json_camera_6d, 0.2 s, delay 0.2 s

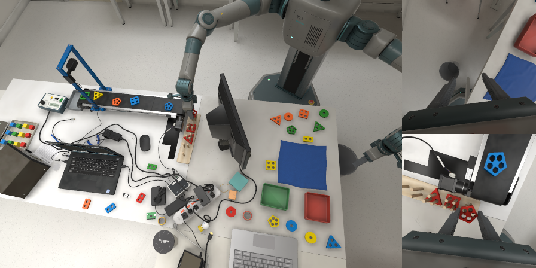R -52 -123 1360, 10 41 91, 3 -91 40, 53. L 781 128 1127, 9 41 91, -92 39 -9, 80. Base. Camera 1265, -9 -41 -91
{"right": {"position": [-0.052, -0.123, 1.360], "rotation": [-0.994, 0.011, 0.108, 0.034, -0.914, 0.404], "gripper": 0.053}, "left": {"position": [0.781, 0.128, 1.127], "rotation": [0.386, 0.826, -0.412, -0.919, 0.385, -0.087], "gripper": 0.080}, "base": [0.000, 0.000, 0.000]}

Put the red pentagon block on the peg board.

{"right": {"position": [-0.049, -0.123, 1.367], "rotation": [-0.992, 0.017, 0.122, 0.034, -0.912, 0.409], "gripper": 0.043}, "left": {"position": [0.781, 0.128, 1.127], "rotation": [0.386, 0.826, -0.412, -0.919, 0.385, -0.088], "gripper": 0.080}, "base": [0.000, 0.000, 0.000]}
